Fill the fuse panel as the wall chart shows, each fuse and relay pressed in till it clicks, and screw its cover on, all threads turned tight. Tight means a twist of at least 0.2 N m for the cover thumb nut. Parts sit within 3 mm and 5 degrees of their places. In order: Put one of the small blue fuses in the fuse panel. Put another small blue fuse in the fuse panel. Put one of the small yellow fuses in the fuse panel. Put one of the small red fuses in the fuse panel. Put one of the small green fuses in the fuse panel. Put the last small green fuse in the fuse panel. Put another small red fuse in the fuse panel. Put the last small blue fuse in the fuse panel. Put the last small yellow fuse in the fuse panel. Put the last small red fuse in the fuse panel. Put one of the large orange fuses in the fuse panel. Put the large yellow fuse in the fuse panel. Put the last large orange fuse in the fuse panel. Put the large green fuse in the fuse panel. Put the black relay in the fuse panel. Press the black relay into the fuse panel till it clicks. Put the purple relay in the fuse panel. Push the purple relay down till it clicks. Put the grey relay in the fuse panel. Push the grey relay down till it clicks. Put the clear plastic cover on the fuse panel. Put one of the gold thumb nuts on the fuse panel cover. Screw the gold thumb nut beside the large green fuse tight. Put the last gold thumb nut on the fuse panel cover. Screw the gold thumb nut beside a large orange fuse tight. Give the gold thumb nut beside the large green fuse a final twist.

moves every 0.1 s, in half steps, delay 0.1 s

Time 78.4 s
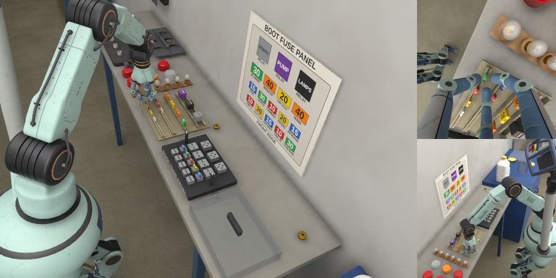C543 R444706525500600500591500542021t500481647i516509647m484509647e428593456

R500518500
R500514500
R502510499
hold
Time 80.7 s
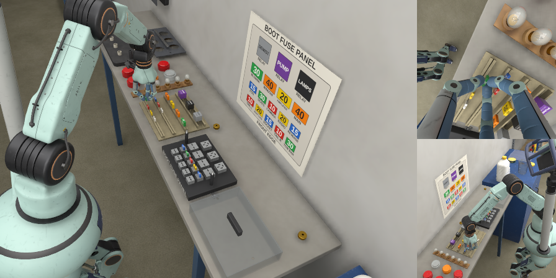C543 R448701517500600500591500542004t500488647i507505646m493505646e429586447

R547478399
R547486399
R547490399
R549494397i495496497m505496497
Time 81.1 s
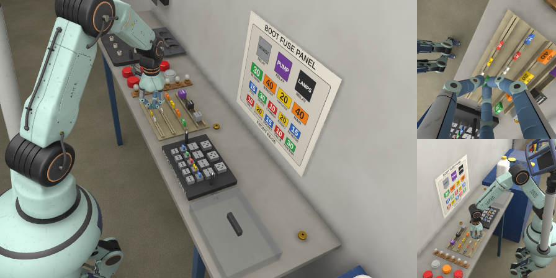C543 R459696493499600501591500542004t500488647i507505645m493505645e431577433

R547496396
R546498397499500498500
R547500396
R549500397
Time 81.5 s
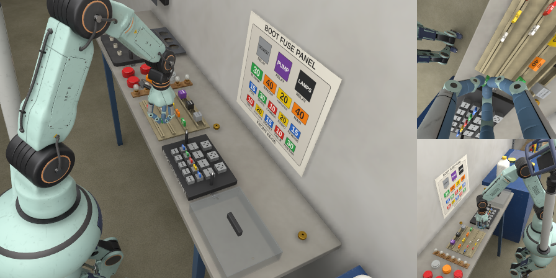C543 R469695474500600501591500542003t500488647i507505645m494505645e432572421

R549500397
R549500397
R549500397
R547500396
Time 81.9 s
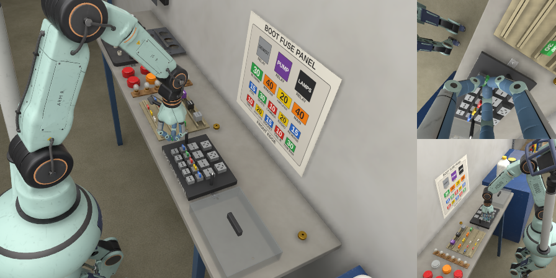C543 R479696452500600501591500542003t500488647i507505645m494505645e433570412

R549500394
R547504401496500498500
R544508410
R535516427
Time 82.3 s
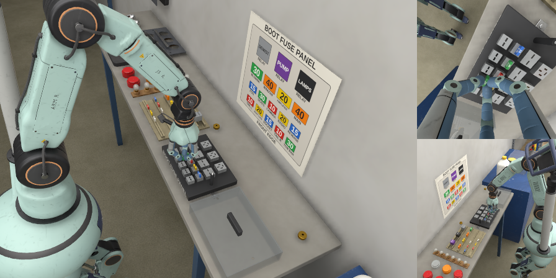C543 R490696430500600501591500542003t500488647i507505645m494505645e435570406

R522524452
R512524477
R505518493
R502510499
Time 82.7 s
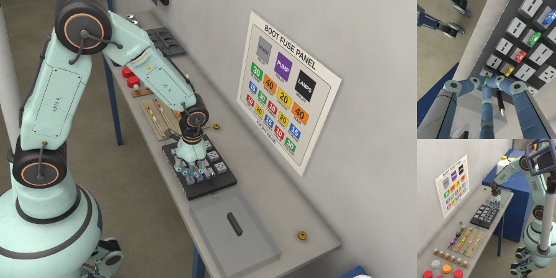C543 R494700421500600500591500542003t500488647i507505645m494505645e440572405

hold
hold
Rt500507497i495495497m504494497
hold
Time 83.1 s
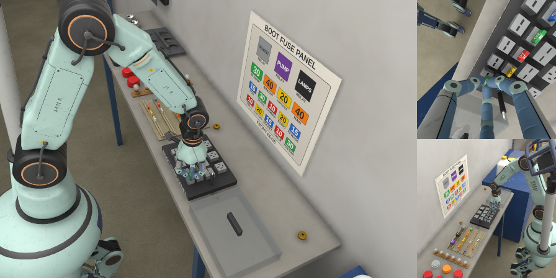C543 R494701421500600500591500542003t500488647i507505645m494505645e440572406

R500502503
Ri495496497m505496497
R501504502
R500506500
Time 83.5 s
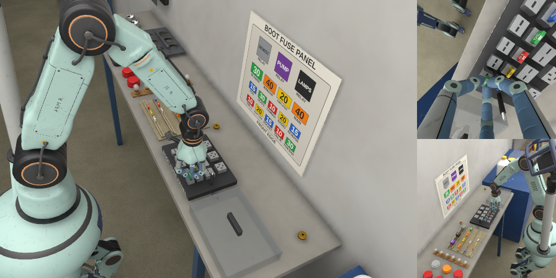C543 R494702421500600500591500542003t500488647i507505645m493505645e441572406

hold
hold
hold
R500502500t500514492i487491491m513491491
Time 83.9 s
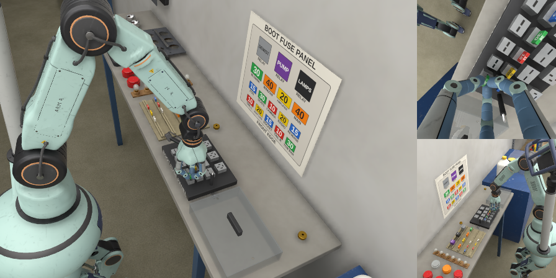C543 R494702421500600500591500542003t500488647i507505645m493505645e441572406

R500504500t500523485i477485480m524485480
R500506500t500528480i471482472m529481472
R500510500
R500512500t500527482i472481474
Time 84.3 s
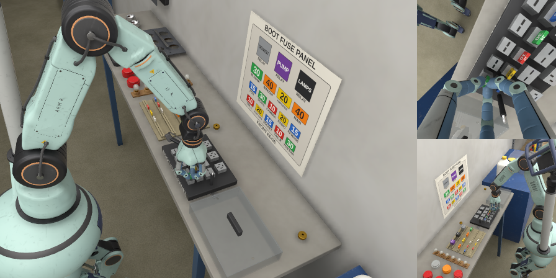C543 R494703421500600500591500542000t500490645i505505644m495505644e442573406

R500512500
R500516500
R498518501
R498516501
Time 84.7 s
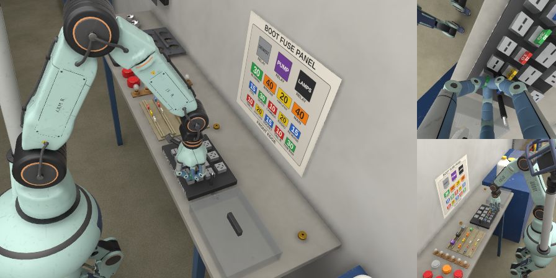C543 R494704421501600500591500542000t500490645i505505644m495505644e442573406

R498516501
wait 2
R500506503t500520488i478485482m522485482
R500502503t500507497i492494495m508494495
R498500501t500499500i501501500m499500500
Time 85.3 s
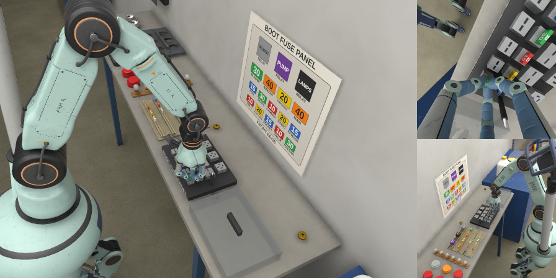C543 R494704421500600500591500542001t500490645i505506644m495506644e442573406

R498498501t500497500i502502500m498502500
R500492500t500496499i504502499m497502499
R500484500
R500480500i502501500m498501500
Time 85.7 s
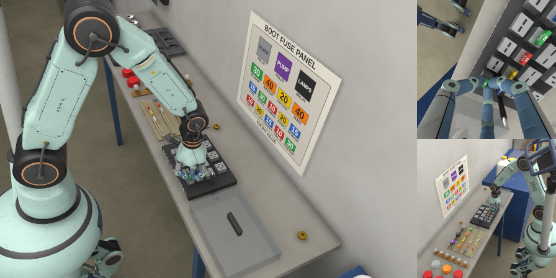C543 R494703421500600500591500542008t500486645i508508644m492508644e441573406

R498482501t500498501i504501502m495501502
R500486503t500498501i505501502m495501502
R500492503t500497501i505501502m495501502
Rt500498501
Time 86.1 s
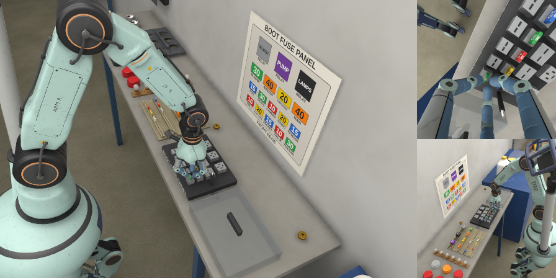C543 R494700422500600500591500542016t500484646i512509645m487509646e439571405

Ri502500501m498500501
Rm498500500
hold
Rt500505500i497497500m504497500
Rm504498500
Rt500505500i496498500m504497500
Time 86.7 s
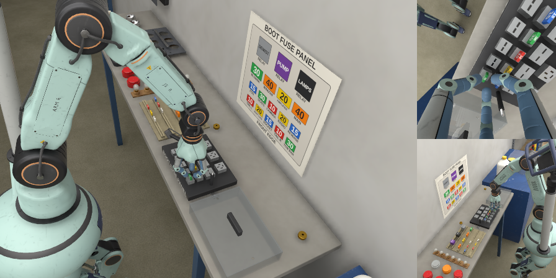C543 R494699422500600500591500542016t500484647i514508646m486508647e439571405

Rt500505500i496498500m504497500
Rt500505500i496498500m504497500
Rt500505500i496498500m505498500
Rt500505500i496498500m505498500
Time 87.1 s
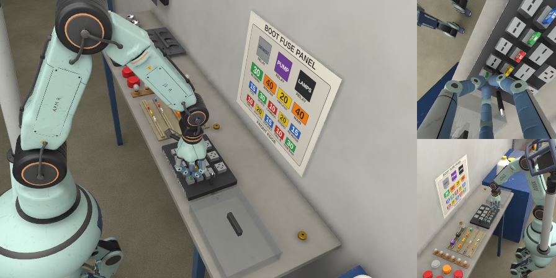C543 R494700422500600500591500542005t500491647i509505647m491505647e439571405

Rt500505500i496497500m505497500
Ri495497500
R500502500t500505497i494496497m506496496
R500504500t500506497m506496496
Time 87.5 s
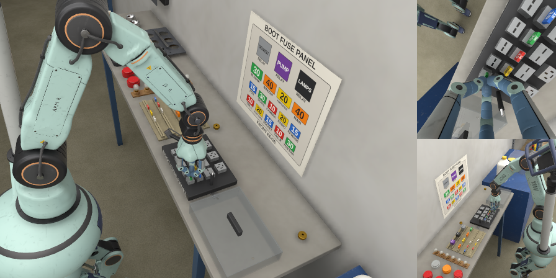C543 R494700422500600500591500542000t500493648i507504648m493504648e439571405

R500508500m506496496
R500510500i494496496m507495496
R500510500i494496497
R499514498
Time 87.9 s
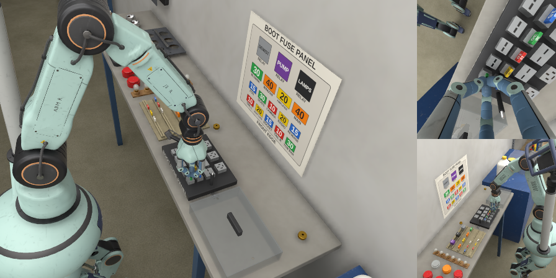C543 R494701422501600500591500542000t500494648i507504647m494504647e440572406

R497520500m507496497
R497524500
R496526498i494497497
R496528498t500520488i477487483m524487483
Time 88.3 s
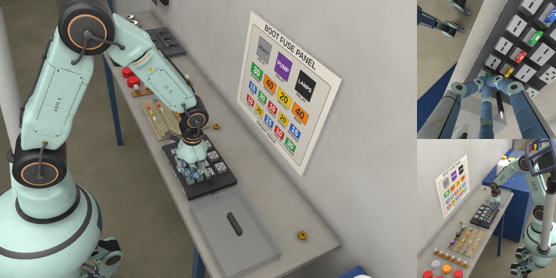C543 R494701422501600500591499542000t500493648i507503647m494503647e440572406

Rt500533474i462479462m538478461
Rt500540464i457475447m543475446
Rt500539465i458476448
Rm542475448
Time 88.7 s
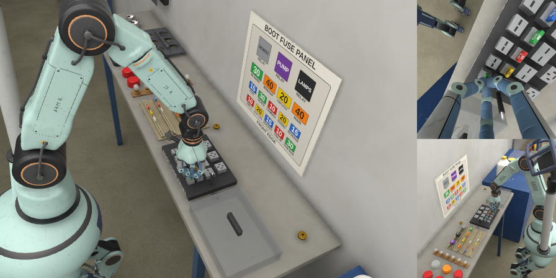C543 R494702421501600500591499542000t500495646i505503645m495503645e440572406

R497524500t500538466i459476450m542475449
R497514500t500528477i467481466m534480466
R497502500t500506493i489493490m511493490
R497500500t500489500i509504501m491504501
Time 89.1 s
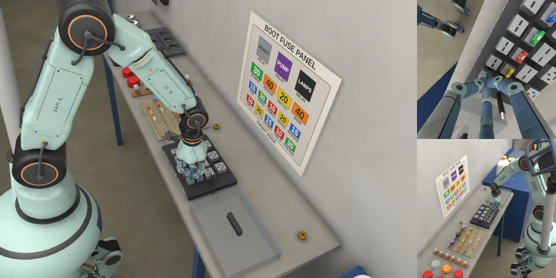C543 R494701421501600500591499542000t500495646i505503645m495503646e440572406

R498498501t500488501i510506501m489506501
R500490500
R500482503t500495501
R496474514
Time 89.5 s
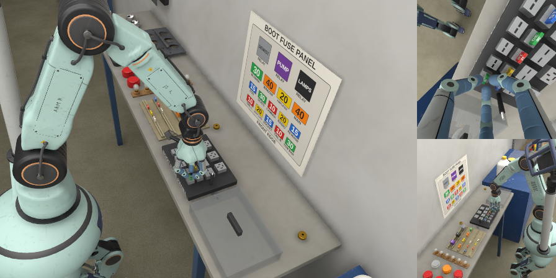C543 R494700422500600500591500542018t500483647i514508646m486508646e439571405

R489470530
R479478558
R473486582
R469494596501500502500
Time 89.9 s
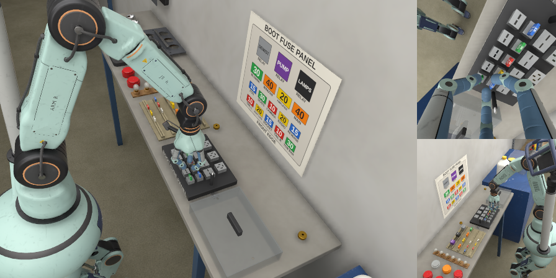C543 R490695433501600499591500542020t500482647i515509646m484509647e434570408

R467500600
R466502601
R465500604
R466500601
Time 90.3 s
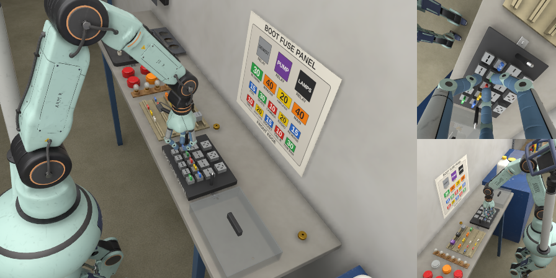C543 R483694452500600499591500542020t500482647i515509646m484509647e434571415

R466502601
R466502601
R467500600
R466500601
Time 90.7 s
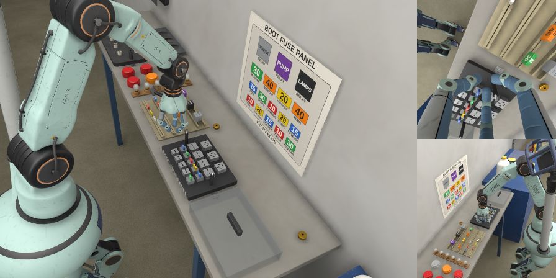C543 R475694474500600499591500542020t500482647i515509646m484509647e434575425

R467502600
R467504600
R467506600
R466510598
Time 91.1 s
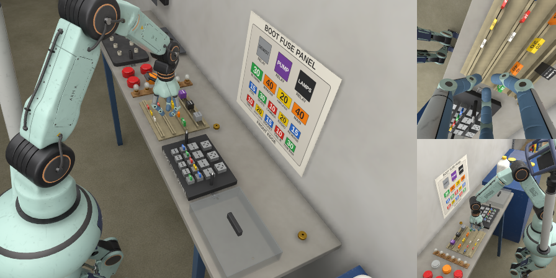C543 R468695495500600499591500542020t500482647i515509646m484509647e434581437

R467516597
R471522589
R476526573
R482528550
